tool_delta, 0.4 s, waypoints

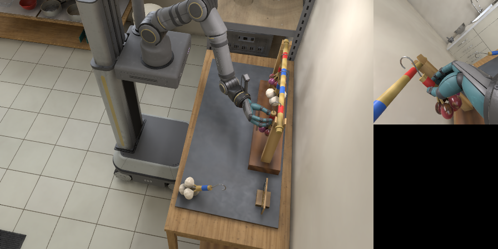R 293 977 710, 92 -4 -39, -39 2 -92, 12, tips 13 27 104, 18 51 105, 4 53 105. Base. Camera 1219, 0 82 57, 100 0 0

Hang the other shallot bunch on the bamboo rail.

R480500517500500500488t502516495i499490496m500495498 B500500500
